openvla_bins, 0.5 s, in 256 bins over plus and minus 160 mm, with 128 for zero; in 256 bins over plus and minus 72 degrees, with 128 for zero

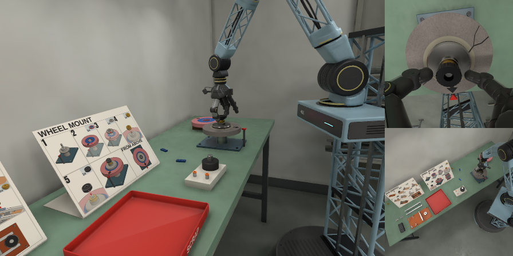R 151 -53 1233, 6 96 26, 56 -25 79, 56, tips 0 -41 164, 30 124 157, 0 39 166, -30 124 157. Camera 439, -6 -96 -27

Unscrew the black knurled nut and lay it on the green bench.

129 128 127 134 217 153 94 128 128 128 128 128 128 128 128 128 128 128 128
